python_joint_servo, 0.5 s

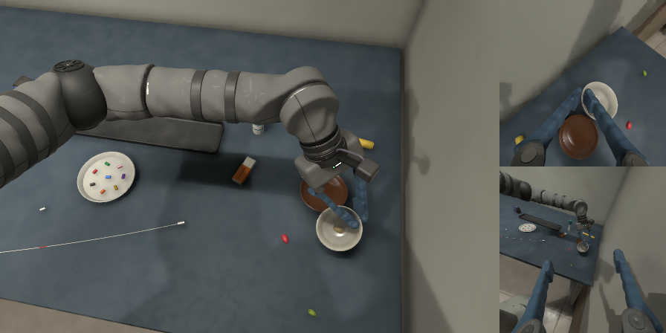R joints 52 50 -41 126 -106 62 -50, 479 -40 320, 27 87 -42, 93 -11 35, 124. L joints 51 51 -52 84 -116 76 -79, 633 280 66, 29 -47 -83, -95 -25 -20, 3. Camera 399 74 707, 11 49 -87, 96 -28 -3
right.servo_j([0.899, 0.873, -0.719, 2.201, -1.849, 1.081, -0.879])
right.gripper.move(0.124)
left.servo_j([0.885, 0.890, -0.916, 1.471, -2.019, 1.328, -1.384])
left.gripper.move(0.003)

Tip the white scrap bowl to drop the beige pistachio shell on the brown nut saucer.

left.servo_j([0.939, 0.958, -0.975, 1.546, -2.144, 1.252, -1.598])
left.gripper.move(0.000)
